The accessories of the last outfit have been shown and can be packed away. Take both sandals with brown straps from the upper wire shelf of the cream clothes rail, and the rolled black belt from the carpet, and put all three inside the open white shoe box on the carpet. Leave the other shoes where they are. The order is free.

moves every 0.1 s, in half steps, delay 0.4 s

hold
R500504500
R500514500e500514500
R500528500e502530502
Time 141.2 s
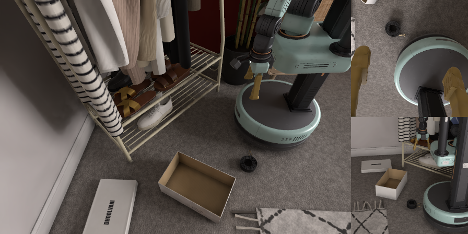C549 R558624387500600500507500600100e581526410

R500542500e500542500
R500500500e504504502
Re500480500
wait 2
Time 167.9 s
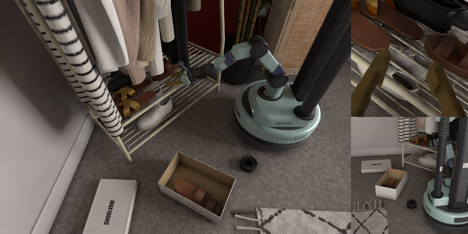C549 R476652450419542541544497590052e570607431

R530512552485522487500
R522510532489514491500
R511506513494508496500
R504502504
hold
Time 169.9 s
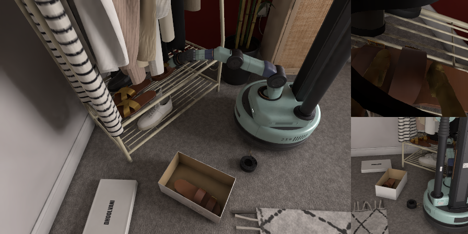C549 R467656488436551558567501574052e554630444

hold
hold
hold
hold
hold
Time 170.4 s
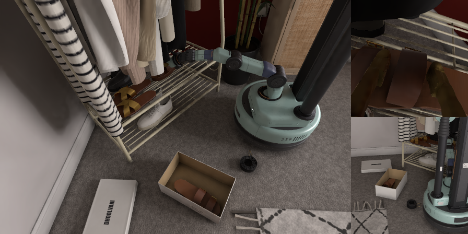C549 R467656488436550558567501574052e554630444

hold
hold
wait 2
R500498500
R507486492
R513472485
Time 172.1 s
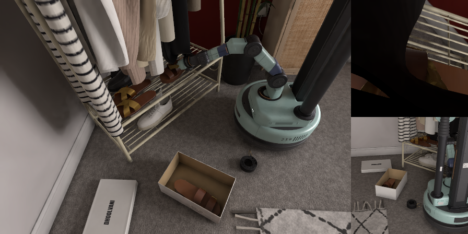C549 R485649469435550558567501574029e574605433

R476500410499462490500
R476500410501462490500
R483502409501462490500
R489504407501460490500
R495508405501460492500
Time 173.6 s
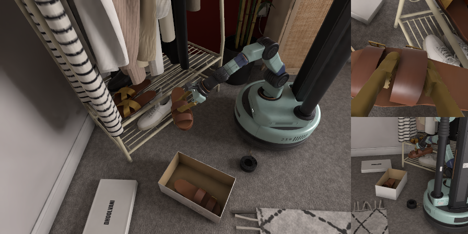C549 R488659395426567491480491598028e576606420

R525558406505460492500
R527560406505462492500
R527562406503462492500
R531562408503462492500
R536562412505464492500
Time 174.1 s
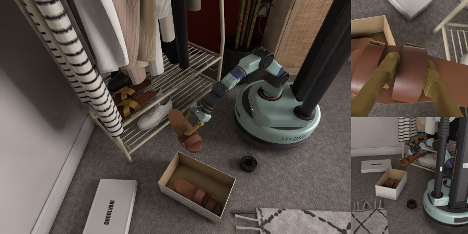C549 R494673371439574471448491585028e570613412

R538554424504468494500
R532544442502474496500
R523528462500482498500
hold
R502500496500498500500
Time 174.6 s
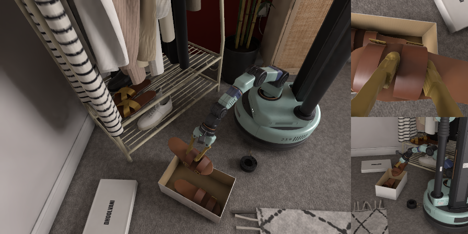C549 R503690345458579456421492561028e565628402

hold
hold
R504522500504502500500
R510548501508502501500
R514570501510504499500
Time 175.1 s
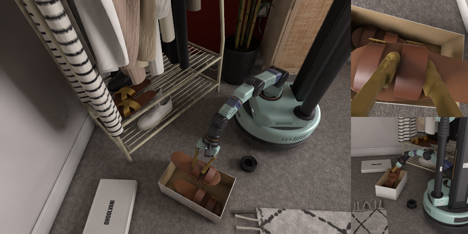C549 R505694341462580454417493555028e565633400

R514578503510504497500
R512576501508502499500
R506570500
R502564502502500500500
R500560504
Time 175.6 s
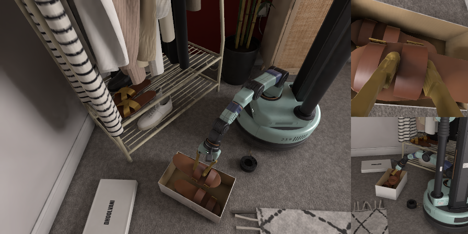C549 R507705341462583459418490556028e565640397

R497548508
R495538512
R493528516
R495522516
R499516512
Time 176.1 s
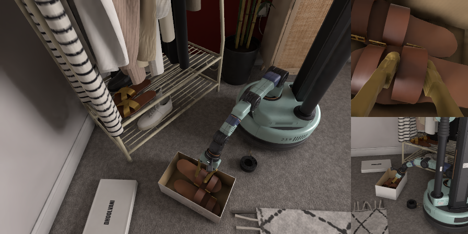C549 R509723341462584462418489556029e564654396

R500508506
hold
hold
R500502500502502500520
hold
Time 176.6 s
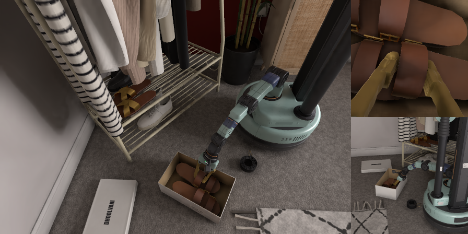C549 R507729344462584461418490556030e563656397

hold
hold
hold
hold
hold
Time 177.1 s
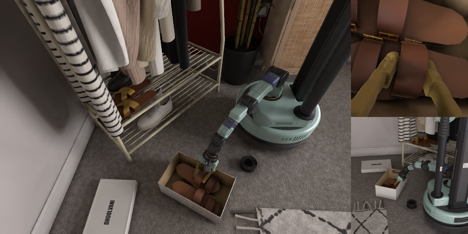C549 R507730345462584462418489557048e564657397

hold
R500496500
R504484504
R509470511498498500500
R511456513
R511448515
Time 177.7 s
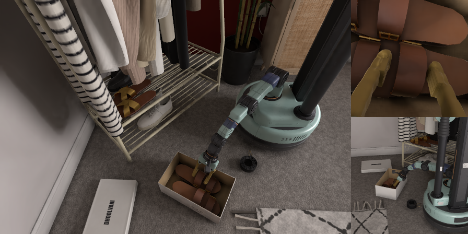C549 R507729345462584462418489557050e564657397

R513438513
R513432513
R511434511
R507444509
R504468504
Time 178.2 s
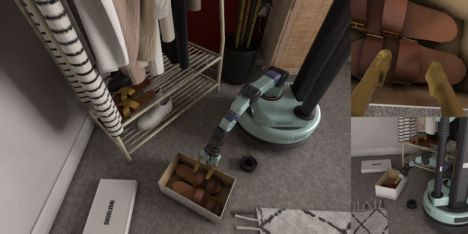C549 R510718348462584461418489556050e564639398

hold
R500500500
hold
R504500500500498500540
R520500501502490498540
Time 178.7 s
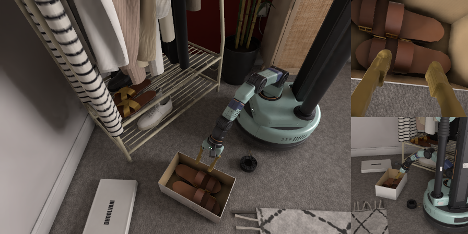C549 R512706350462584461418489556050e566629401

R540500503502480494540
R562504506505472490540
R575508511507466488534
R587514518507464488500
R594518527507462486500
R600522533509462487500
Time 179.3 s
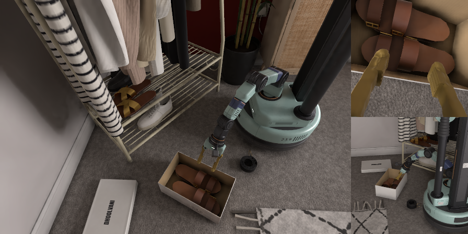C549 R518706350468586459413491548079e568625401

R604526538509462487500
R605532544507464486500
R605534548507464488500
R603536549507468488500
R599536549507470488500
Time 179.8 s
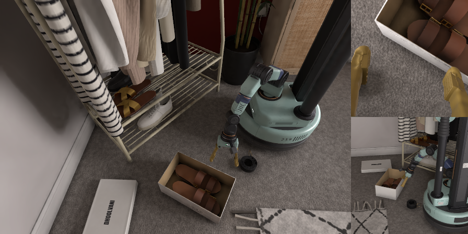C549 R541711356491591459401498517100e572618403

R581532542505476490500
R562524533504482494500
R535514519502490496500
R513506509
hold
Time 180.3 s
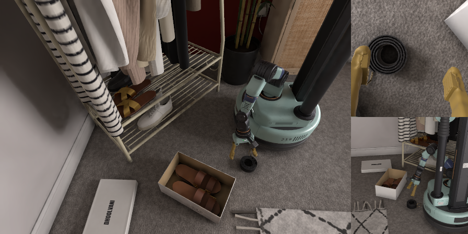C549 R569720369512593464401508487100e574617402

hold
hold
hold
hold
R502502498
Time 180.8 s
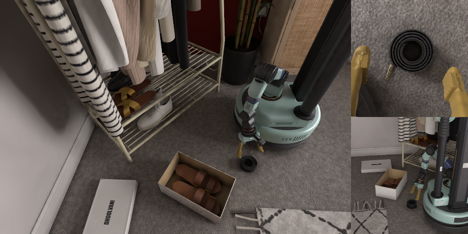C549 R573722371515593466402509483100e574618401

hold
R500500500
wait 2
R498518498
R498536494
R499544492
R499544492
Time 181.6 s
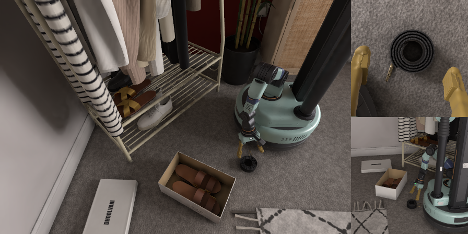C549 R573722371515593466402509483100e574618401

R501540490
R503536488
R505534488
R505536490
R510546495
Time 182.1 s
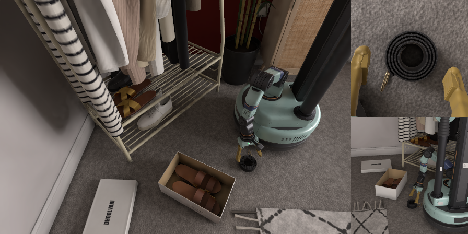C549 R573733369515593466402510483100e571628396

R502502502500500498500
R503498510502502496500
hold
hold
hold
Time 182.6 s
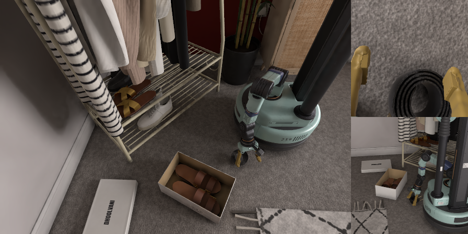C549 R572735366509593465402503481100e572630394

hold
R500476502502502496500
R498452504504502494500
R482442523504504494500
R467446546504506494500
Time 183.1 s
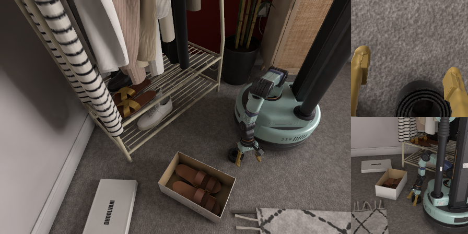C549 R573736366511593464402505482100e572631394

R451462567504506494500
R444480578506504496500
R449492571
R462494553504502498500
R478496528
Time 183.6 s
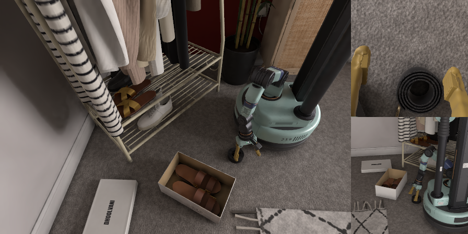C549 R568724372514593466402510486100e570620404

hold
R500502502
hold
R500500500
hold
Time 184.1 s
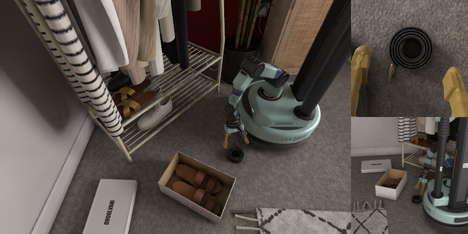C549 R558721386516594469402512488100e565619413

hold
R504518494
R509538491
R511548489
R509546489
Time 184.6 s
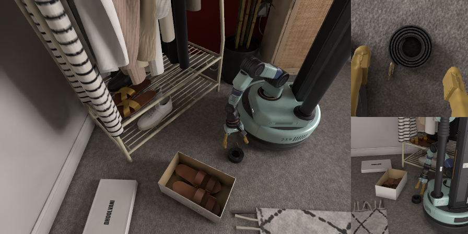C549 R558722386515594469401512488100e565619413

R507540488
R503534488
R501532490
R501532490
R501530490
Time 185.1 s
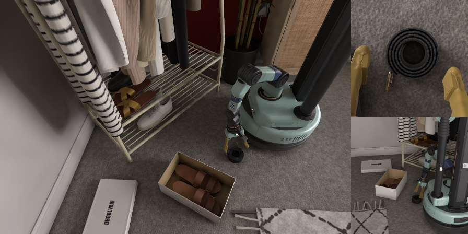C549 R560733383516594469402513488100e562628408

R501526492
R500516494
hold
hold
hold
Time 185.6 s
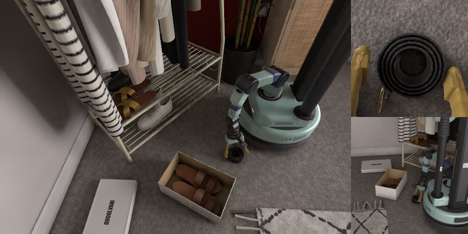C549 R561740381516594469402512488100e560636404

R500500500500500500470
hold
hold
hold
hold
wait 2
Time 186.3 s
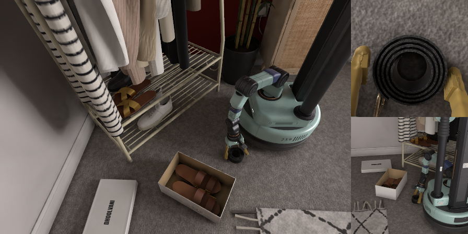C549 R561742380515594469401512488093e560636404

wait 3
R500488502
R500464502500500498500
R494442494498502496500
R488430477496506496500
R481428455496512494500
R473430432497518492500
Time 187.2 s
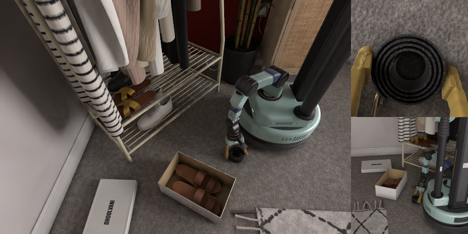C549 R561737380516594469402513488092e561633405

R465430425499524492500
R463428433504528496500
R460434445506532502500
R455446455507536509500
R455458457505538510500
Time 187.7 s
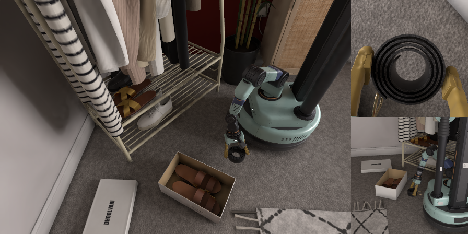C549 R555720367517592465402518500092e567623405

R455466457501540512500
R455474457499540512500
R455480457497538514500
R457484459497538514500
R459488459495538514500
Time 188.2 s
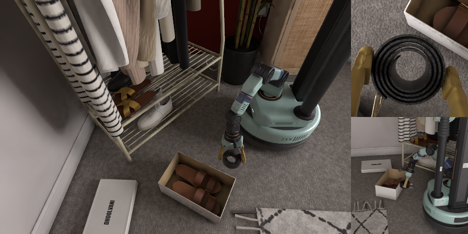C549 R544707355500595468406511532092e572619402

R459490457495536516500
R457494457495536516500
R459496459493536516500
R461498459493536516500
R467496464491530515500
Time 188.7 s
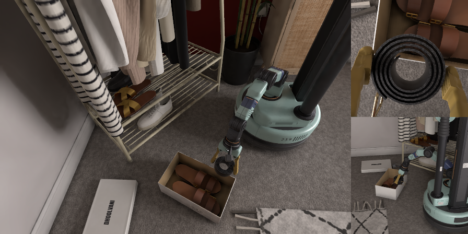C549 R532703344477593470421501561092e574624396

R476494470489522511500
R487494479489514507500
R495496490
hold
hold
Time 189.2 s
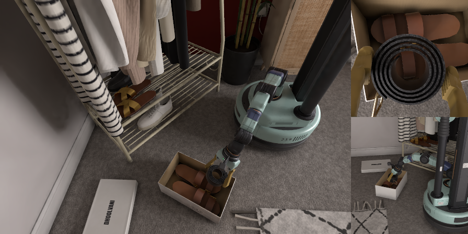C549 R523702334458587473441497581092e575635390

hold
R500520500
R502542500
R502562500500500502500
R502570500
R502570500
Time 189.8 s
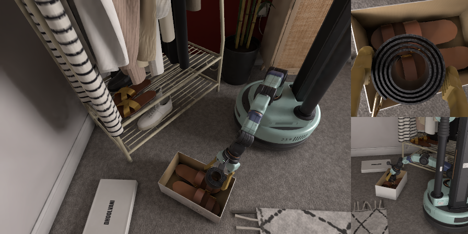C549 R522703332456585472444498583092e575637389

R502562500
R502548500498498502500
R500536500
R500528500500500500500
R500524500
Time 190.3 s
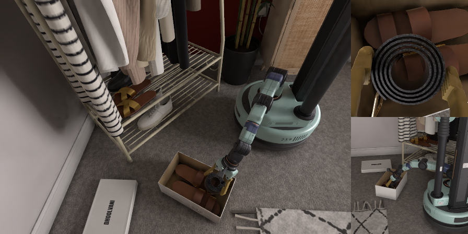C549 R522722332455585472444497583092e574649388

R500514500
hold
hold
R500502500500500500510
hold
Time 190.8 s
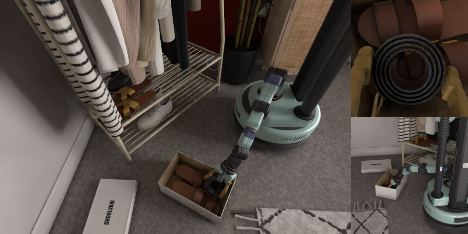C549 R522728332455585472443497582092e575657388

hold
hold
hold
hold
hold
hold
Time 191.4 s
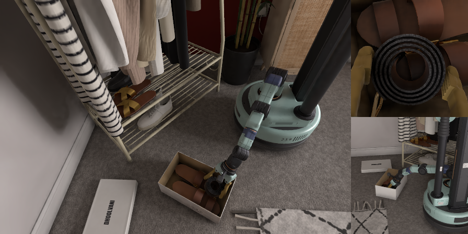C549 R523728332455585472443497582100e575657388

R500496500
R506482500
R512468505
R518458507
R519454511
R521450518
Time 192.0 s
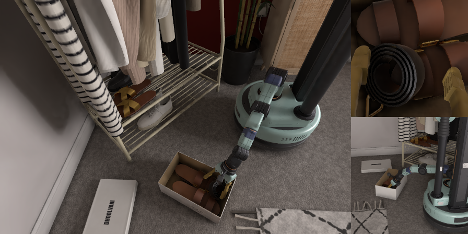C549 R523728333455585472443497582100e575655388

R522444524
R528434534
R533426542
R535426545
R531432542
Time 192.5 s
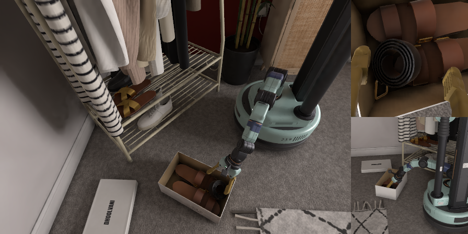C549 R527716336455584472443497582100e577635389

R524448534
R516464523
R509482511
hold
hold
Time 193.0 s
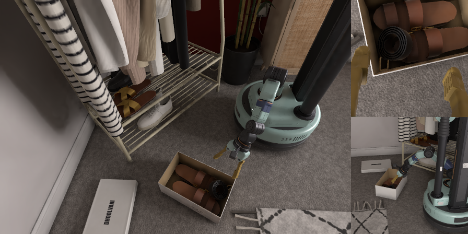C549 R536697346455584471443498582100e583615398

hold
hold
hold
hold
hold
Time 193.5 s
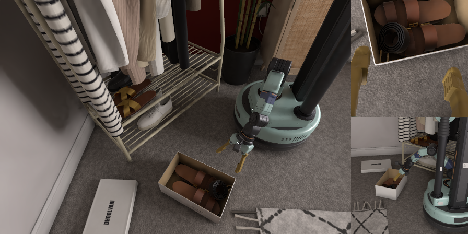C549 R537694348455585472443497582100e584613399

hold
hold
hold
hold
hold
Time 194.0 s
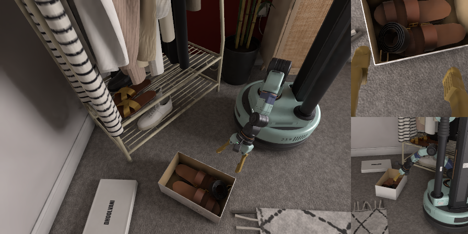C549 R537694348455585472443497582100e584613399

hold
hold
hold
hold
hold
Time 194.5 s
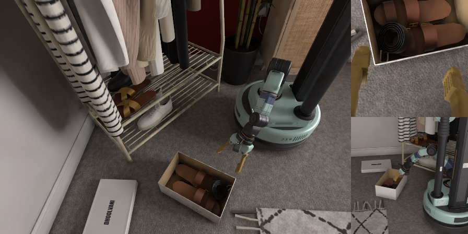C549 R537694348455585472443497582100e584613399

done
